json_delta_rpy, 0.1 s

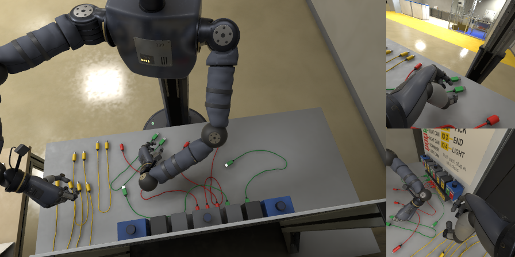R 571 -204 295, -38 28 -88, 60 80 0, 14, tips 17 26 106, 18 68 107, 6 43 74, -10 40 66, -22 40 59. L 321 -3 47, -64 36 -68, 50 87 -1, 14, tips 15 -26 124, 15 -67 126, 6 -44 74, -10 -40 66, -21 -39 60. Base. Camera 681 199 1108, -41 -4 -91, -12 99 1

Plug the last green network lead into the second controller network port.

{"left": {"position": {"x": -10.3, "y": 1.6, "z": -4.3}}}
